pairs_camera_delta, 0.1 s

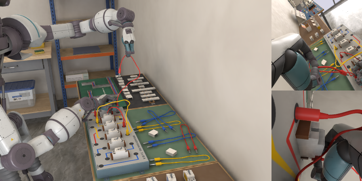R -98 96 1759, 92 29 27, -6 -57 82, 0, tips 24 43 132, 27 70 135, 9 56 79. L -42 -193 1688, 4 94 35, -25 -33 91, 0, tips 24 -49 132, 29 -62 134, 9 -56 78. Base. Camera 843, -4 -92 -38

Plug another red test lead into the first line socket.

R: position x=+0 y=+1 z=+1 rotation rx=+0.0 ry=+0.1 rz=-0.2 thumb thumb_x=+4 thumb_y=+20 thumb_z=-10 index index_x=+4 index_y=-20 index_z=-12 middle middle_x=+0 middle_y=+0 middle_z=+0 | L: position x=+0 y=+0 z=+0 thumb thumb_x=+3 thumb_y=-20 thumb_z=-12 index index_x=+4 index_y=+19 index_z=-14 middle middle_x=+0 middle_y=+1 middle_z=+1 | base forward=+0 left=+0 turn_left=+0.0
